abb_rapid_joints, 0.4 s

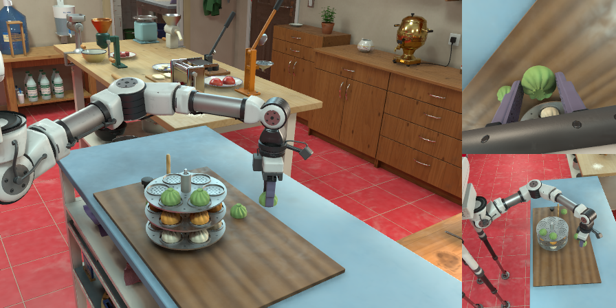R joints -22 101 94 77 78 88 -17, 818 -171 130, 0 0 -100, -61 -79 0, 47. Torso joints 658. Base. Camera 68 -922 706, 58 71 -40, 78 -62 4
MoveAbsJ [-22.3,101.3,94.4,77.2,78.0,88.4,-16.6], vmax, fine, tool0;
g_MoveTo 46.7;
Set_torso [658.5];
Set_base [0.0,0.0,0.0];

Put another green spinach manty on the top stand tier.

MoveAbsJ [-38.1,106.7,86.3,96.8,72.7,91.8,-21.7], vmax, fine, tool0;
g_MoveTo 43.8;
